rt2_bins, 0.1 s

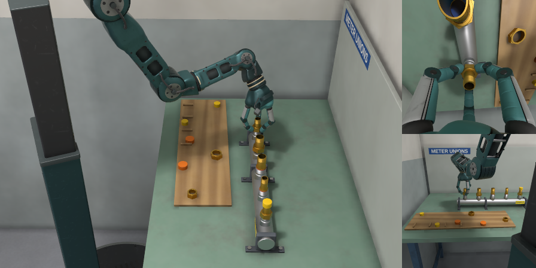R 537 -30 933, 1 1 -100, -49 87 0, 25, tips 0 -20 152, 18 11 152, -18 10 152. Base. Camera -158 -1288 1960, 29 75 -60, 93 -36 0

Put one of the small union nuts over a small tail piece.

0 128 128 128 128 128 128 236 128 124 129 133 130 130 123 130 130 128 128 128
